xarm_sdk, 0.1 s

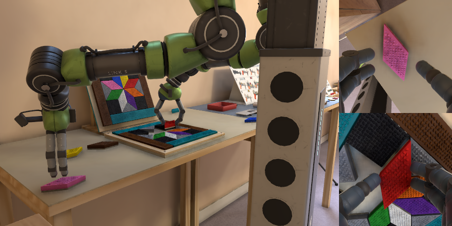R 365 -215 44, -1 0 -100, -84 -54 1, 37, tips 0 -28 145, 12 26 147, -12 26 147. L 336 330 49, 0 0 -100, 72 -69 0, 52, tips 0 35 145, 12 -34 147, -12 -34 147. Base. Camera -226 751 303, 51 -84 -20, -85 -52 0
right.set_servo_cartesian([365.1, -215.5, 43.9, 179.7, 0.1, -57.4])
right.set_gripper_position(247)
right.move_thumb(0.0, -27.6, 145.0)
right.move_index(11.5, 26.4, 146.7)
right.move_middle(-11.5, 25.9, 146.6)
left.set_servo_cartesian([335.6, 330.3, 49.0, 180.0, -0.1, 46.1])
left.set_gripper_position(351)
left.move_thumb(0.0, 35.2, 145.3)
left.move_index(11.5, -34.2, 146.6)
left.move_middle(-11.5, -34.0, 146.5)
base.move(0.0, 0.0, 0.0)

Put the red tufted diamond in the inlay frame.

right.set_servo_cartesian([365.4, -215.2, 38.6, 179.7, 0.1, -57.0])
right.set_gripper_position(148)
right.move_thumb(0.0, -18.0, 143.0)
right.move_index(11.5, 17.6, 144.7)
right.move_middle(-11.5, 17.1, 144.2)
left.set_servo_cartesian([336.1, 330.1, 26.1, 180.0, -0.1, 46.6])
left.set_gripper_position(349)
left.move_thumb(0.0, 35.4, 145.2)
left.move_index(11.5, -34.3, 146.5)
base.move(0.1, -0.1, 0.0)
